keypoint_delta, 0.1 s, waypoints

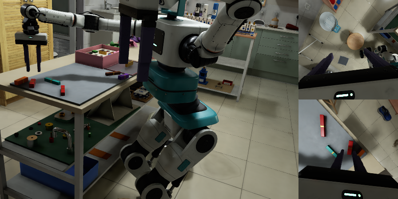R -502 416 1239, 1 100 1, -97 1 -24, 36. L -22 184 637, 0 100 0, -38 0 92, 128. Base. Camera 508, 4 38 92, 99 -10 0

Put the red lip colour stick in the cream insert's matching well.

R496528492497501499497500499 L500500500 B500500500
